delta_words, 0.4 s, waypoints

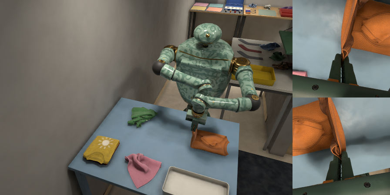R 315 916 1037, -7 100 -3, -93 -5 36, 4. L 266 917 907, -5 100 2, 94 5 -35, 4. Base. Camera 1072, -1 60 80, 100 2 0

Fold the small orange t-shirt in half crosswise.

R right 23 up 8 near 9 tipleft 2 close 4 L right 23 up 7 near 9 tipaway 1 tipleft 1 close 4 B500500500
